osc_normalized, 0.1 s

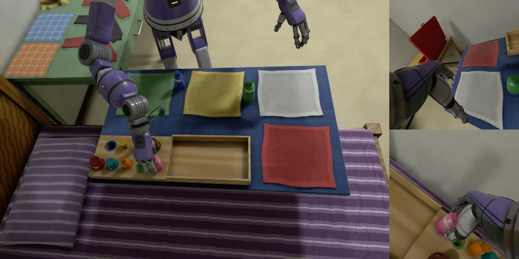R 621 -253 91, 0 0 -100, 97 -26 0, 57, tips 15 10 124, 24 83 126, 6 83 125, -10 40 66. L 363 359 243, 0 0 -100, -94 -34 0, 96, tips 15 12 123, 21 -106 124, 4 -106 125, -13 -107 122. Base. Camera 1094 -92 992, -52 2 -85, 25 96 -13

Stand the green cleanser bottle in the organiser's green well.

[0.000, 0.001, 0.019, 0.000, 0.000, 0.000, -0.20, 0.000, 0.000, 0.000, 0.000, 0.000, 0.000, 0.000, 0.000, 0.000, 0.000, 0.000, 0.000, 0.000, 0.000, 0.000, 0.000, 0.000, 0.000, -1.00, 0.000, 0.000, 0.000, 0.000, 0.000, 0.000, 0.000, 0.000, 0.000, 0.000, 0.000, 0.000, 0.000, 0.000, 0.000]
